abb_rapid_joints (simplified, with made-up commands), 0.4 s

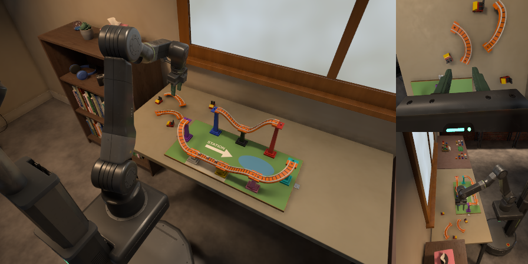R joints -15 38 70 11 69 -79, 606 120 996, 0 18 -98, 100 1 0, 42. Torso joints 437. Base. Camera -219 -522 1706, 61 38 -70, 51 -86 -2
MoveAbsJ [-15.0,37.8,70.4,10.7,69.3,-79.0], v10, fine, tool0;
g_MoveTo 42.4;
Set_torso [437.2];
Set_base [0.0,0.0,0.0];

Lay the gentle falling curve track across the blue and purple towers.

MoveAbsJ [-19.7,46.0,69.2,7.5,63.7,-81.8], v300, fine, tool0;
